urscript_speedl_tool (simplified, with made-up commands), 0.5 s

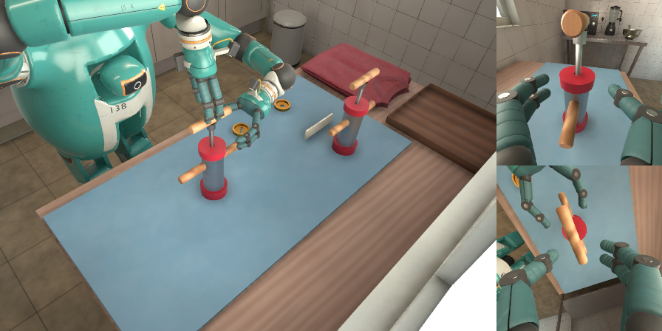R -71 513 645, 8 100 -2, 43 -5 -90, 59, tips 0 -39 145, 12 37 147, -12 38 146. L -32 637 699, -63 20 -75, -77 0 64, 84, tips 0 51 145, 12 -50 146, -12 -50 146. Base. Camera 1683, 3 73 68, 100 -4 0

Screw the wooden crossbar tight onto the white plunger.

right: speedl(in_tool([-0.135, 0.086, -0.055, -0.25, 0.80, 0.52]), a=5)
right: rq_move(134)
right: set_thumb([0.000, 0.000, 0.000])
right: set_index([0.000, 0.000, 0.000])
right: set_middle([0.000, 0.000, 0.000])
left: speedl(in_tool([-0.001, 0.034, -0.102, 0.36, -0.32, -0.19]), a=5)
left: rq_move(85)
left: set_thumb([0.000, 0.000, 0.000])
left: set_index([0.000, 0.000, 0.000])
left: set_middle([0.000, 0.000, 0.000])
set_base([0.000, 0.000, 0.000])
